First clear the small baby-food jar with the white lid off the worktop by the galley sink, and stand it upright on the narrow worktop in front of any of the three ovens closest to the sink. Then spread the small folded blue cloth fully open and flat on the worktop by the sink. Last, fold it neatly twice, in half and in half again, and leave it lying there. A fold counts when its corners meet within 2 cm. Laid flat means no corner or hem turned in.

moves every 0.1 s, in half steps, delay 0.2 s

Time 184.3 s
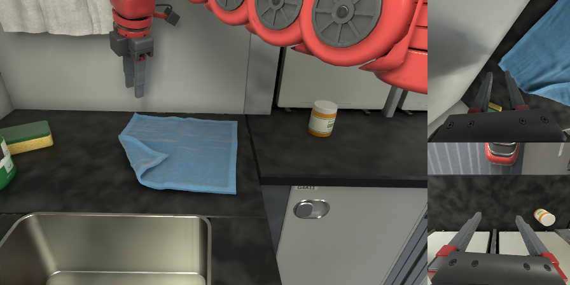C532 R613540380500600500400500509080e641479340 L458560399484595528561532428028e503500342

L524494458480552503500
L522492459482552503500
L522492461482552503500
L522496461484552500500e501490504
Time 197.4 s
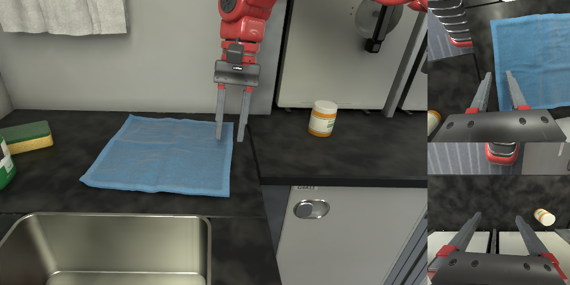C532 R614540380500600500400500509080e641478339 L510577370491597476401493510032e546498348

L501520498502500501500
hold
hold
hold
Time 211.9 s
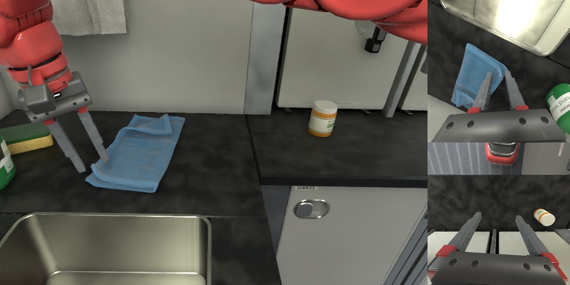C532 R613540380500600500400500509080e641478339 L452566346515598510412518456028e487491320

Re501498502 L547460558498548509500e541482553
L548476564500552508500e543484552
L551484565502554508500e543482551
L550486563502554508500e542482549
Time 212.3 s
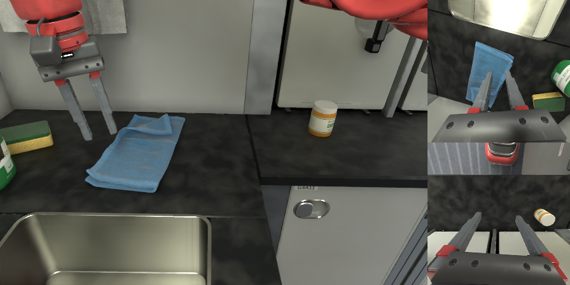C532 R614540380500600500400500509080e641478339 L458560355512599506403513478028e493488327

L551484565503554510500e544480548
L553486564503552510500e546488548
L553488564505552509500
L553488564504552507500
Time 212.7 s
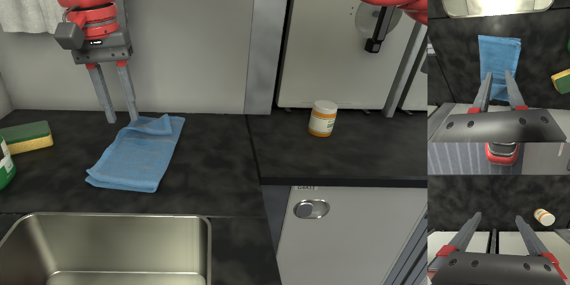C532 R613540380500600500400500509080e641478339 L464558364509599505400509502028e500485334

L553490564504554507500
L552488562504554507500
L550488561506552507500
L546488554506546507500
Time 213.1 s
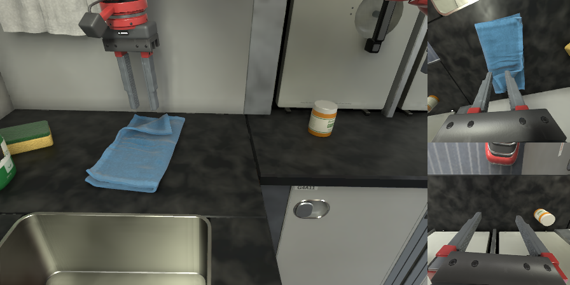C532 R613540380500600500400500509080e641478339 L472557374507600504404505529028e506485339

L537490544505536505500
L526492528504526505500
L514494515
hold
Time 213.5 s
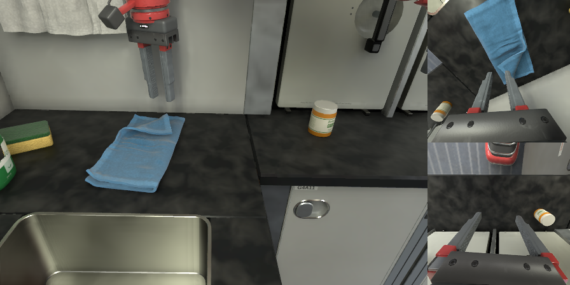C532 R614540380500600500400500509080e641478339 L478556381505600506413501549028e510484343

hold
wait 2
L502506499500504500500
L502518501501508502500
L500540506499518502500
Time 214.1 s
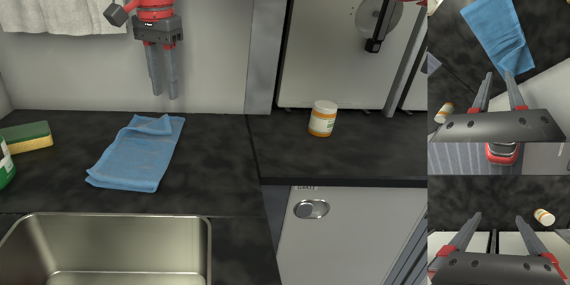C532 R613540380500600500400500509080e641478339 L478556382504600506414501551028e511485344

L499560513499528504500
L498574515499532504500
L500580515501530504500
L500574508501524504500
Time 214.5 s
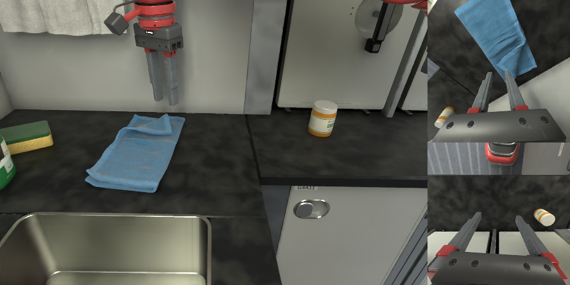C532 R613540380500600500400500509080e641478339 L478563384503600504420500560028e510488345

L499564504
L502554501
L504542499502504501500
L501528498
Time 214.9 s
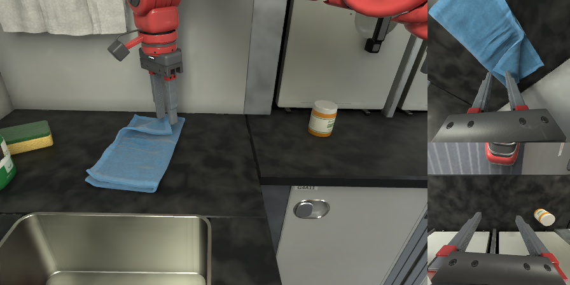C532 R613540380500600500400500509080e641478339 L478573386503600504426499568028e509495346

hold
hold
L503498497
hold
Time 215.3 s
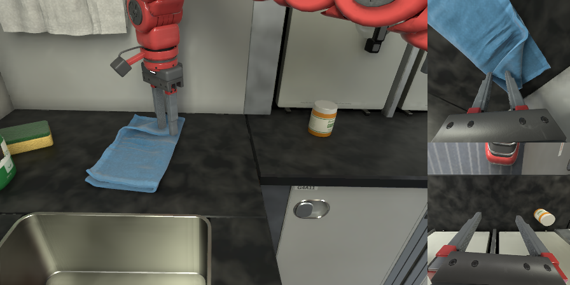C532 R613540380500600500400500509080e641478339 L477578386502600505427498569028e509497346

hold
L503496497500500500496
hold
hold
L503496495500500500496
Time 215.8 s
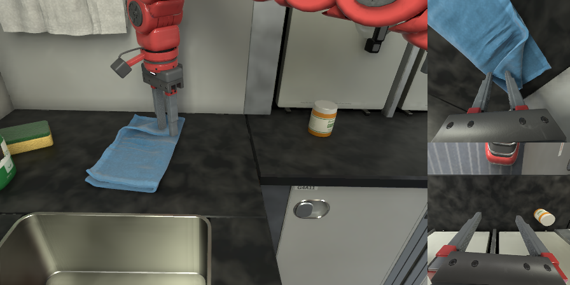C532 R613540380500600500400500509080e641478339 L477578386502600505427498569024e509497346

hold
L503496495500500500496
hold
L503496497500500500496
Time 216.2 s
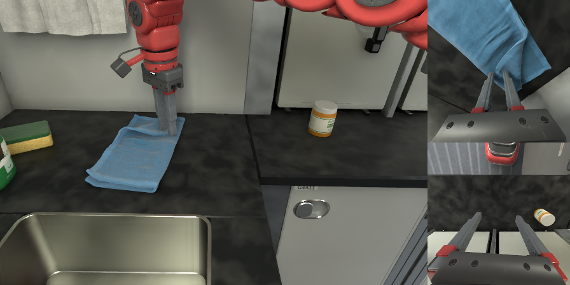C532 R613540380500600500400500509080e641478339 L478578386502600505427498569016e509497346

hold
L503496497500500500497
hold
L501496498500500500497
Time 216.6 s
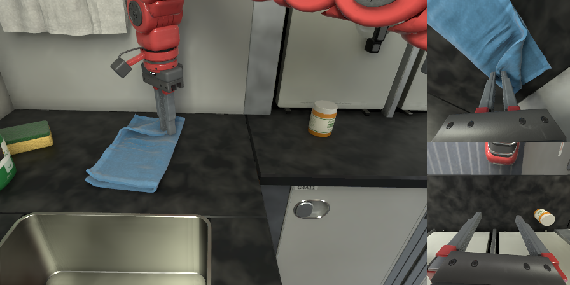C532 R613540380500600500400500509080e641478339 L478578386503600505427499569009e509497346

hold
L501498496500500500497
L503498495
hold
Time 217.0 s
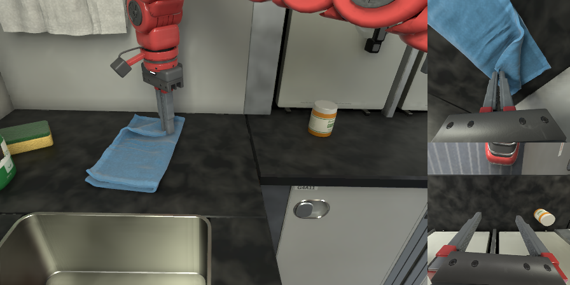C532 R613540380500600500400500509080e641478339 L477578386503600505427499569003e508497346

L503496497501500502505
hold
L503496497501500502505
L503496497500500500500
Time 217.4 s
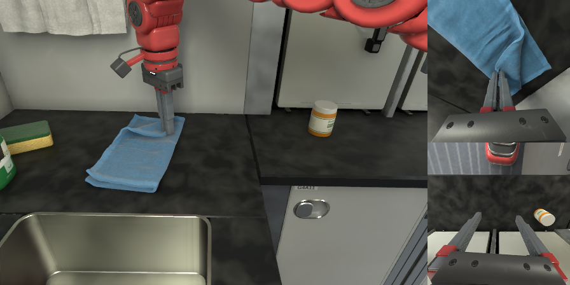C532 R613540380500600500400500509080e641478339 L477578386502600505427498569003e509497346

hold
hold
hold
hold
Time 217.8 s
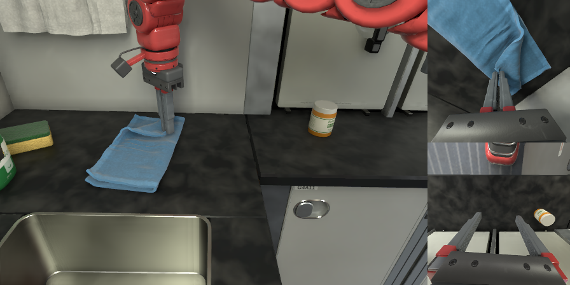C532 R613540380500600500400500509080e641478339 L478578386502600505427499569003e509497346

hold
L495484504501500504500
L483472513504500507500
L458462536511500516500
L437460557518500522500
L420474573526500528500
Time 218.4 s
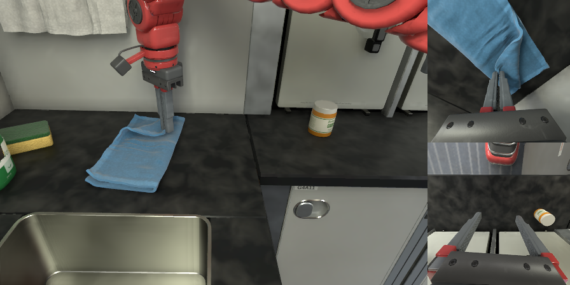C532 R613540380500600500400500509080e641478339 L476576387501600505427497569003e508497347

L415494577533500528500
L429514565530502527500e479544491
L445524550527502522500e486560487
L469520531e491556490
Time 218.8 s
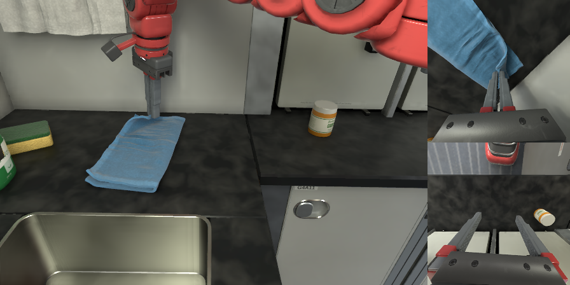C532 R613540380500600500400500509080e641478339 L465573397488598516429480567003e503498346

Le494538491
L497504505
hold
hold
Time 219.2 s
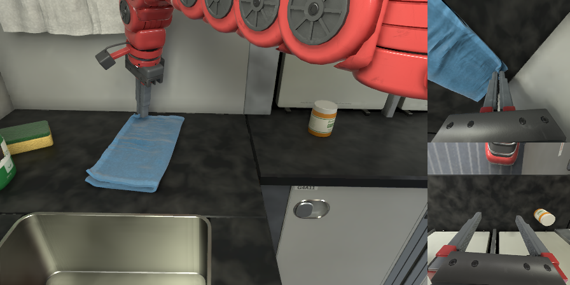C532 R613540380500600500400500509080e641479339 L459576403481595525431469565003e502506345

hold
L503496495501500502527
hold
hold
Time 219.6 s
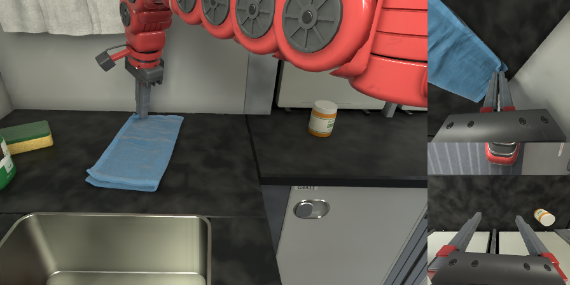C532 R613540380500600500400500509080e641478339 L459576403481595525431469566003e502506345

hold
L503496497502500499500
hold
L501494498
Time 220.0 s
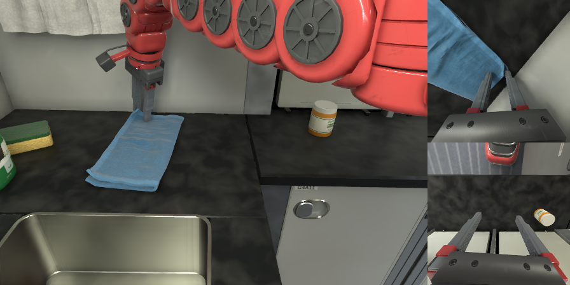C532 R613540380500600500400500509080e641478339 L459577403481595525431468566030e502508344

L493484506505500503500
L485468512509502504500
L482436511509504504500
L487410499505508503500
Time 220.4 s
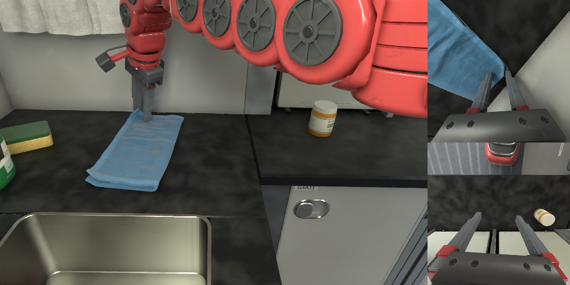C532 R613540380500600500400500509080e641478339 L459576403481594527431468565030e502507344

L498406476494516500500
L507418450485526498500
L516446429476534496500
L518466421474540495500
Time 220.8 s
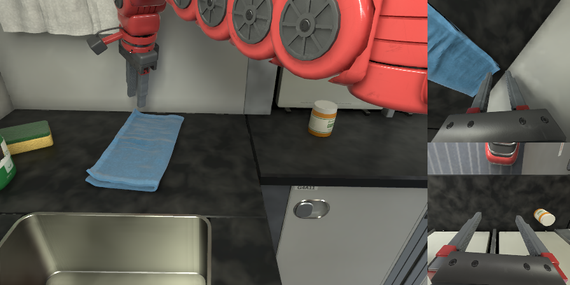C532 R613540380500600500400500509080e641478339 L457563402481594528436466569030e500502343

L518480414472544495500
L518484414474544495500
L520488412475546492500
L518490414477546492500e492492486
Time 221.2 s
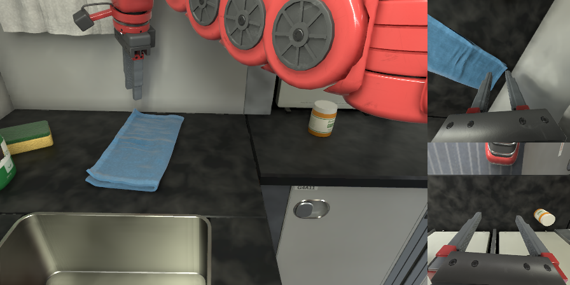C532 R613540380500600500400500509080e641478339 L459559393487597521450475583030e498502339

L516494421479542493500e509484494
L515492432484538494500e521472501
L518492437486534494500e525468499
R503498497 L520490435488534493500e527464499
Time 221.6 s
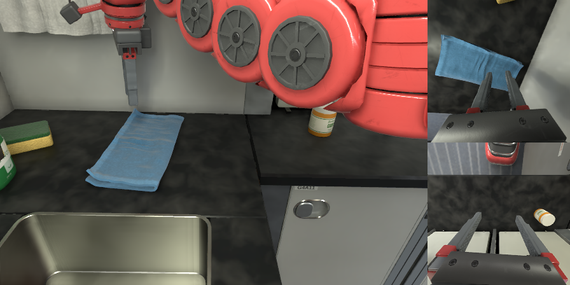C532 R613540380500600500400500509080e641478339 L461558380494599512471487595030e498502337

L519490426486538494500e531460498
L519490418487542491500e527456493
R503498497 L521488416487546491500e525460491
L521490424489540491500e518466491
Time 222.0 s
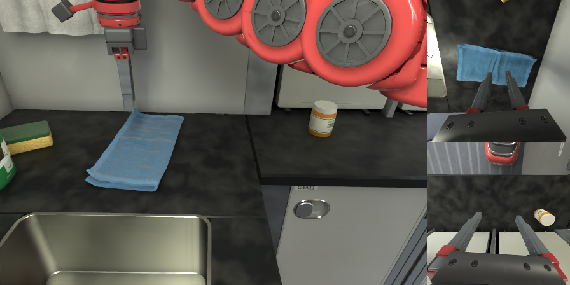C532 R613540380500600500400500509080e641479339 L462557371498600507486493599030e501497335

R501498498 L519494439492532494500e515474494
L512494461495522495500e510482497
L506494478
hold
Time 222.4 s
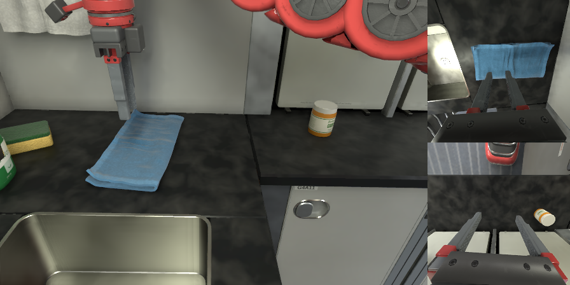C532 R614540380500600500400500509080e641478339 L465556361503600502506498600030e504492333

hold
hold
L503498497
L503498497500500500503
